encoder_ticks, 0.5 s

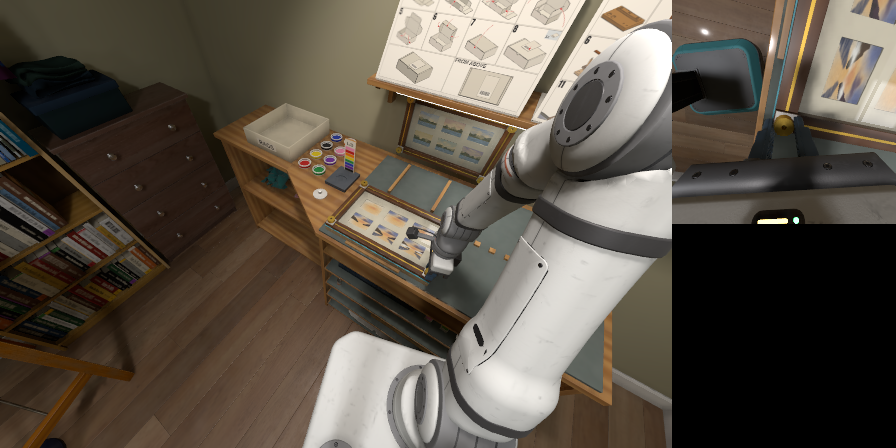R joints -2 18 140 0 21 92, 394 14 887, 0 0 -100, 100 0 0, 25. Torso joints 501. Base. Camera -4 172 1526, 59 19 -78, 30 -95 0
2022,2255,3642,2050,2292,3096,25,501,0,0,2048

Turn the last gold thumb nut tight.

2024,2256,3641,2057,2293,3854,16,501,0,0,2048
